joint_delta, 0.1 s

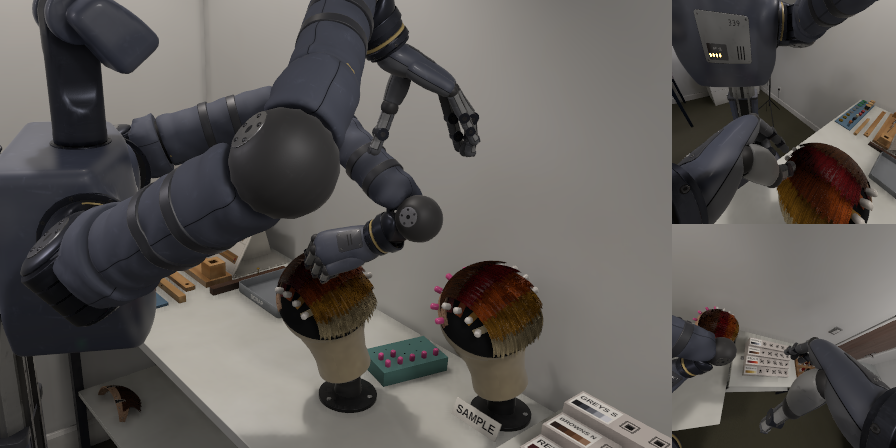R joints 130 40 -84 100 94 -97 60, 487 -148 618, 0 0 -100, 100 0 0, 96, tips 15 -12 123, 21 106 124, 4 106 125, -13 107 122, -28 104 102. L joints 109 0 -126 75 144 -115 -102, 415 103 343, -9 67 -74, 100 7 -6, 6, tips 15 -32 124, 15 -62 125, 6 -44 74, -10 -40 66, -21 -39 59. Torso joints 755. Base. Camera 189 -1001 849, 20 91 -36, 98 -21 3

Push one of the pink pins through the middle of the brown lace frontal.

L487513500436523498533499t500500500i500501500m500500500r500500500l500500500 B500500500
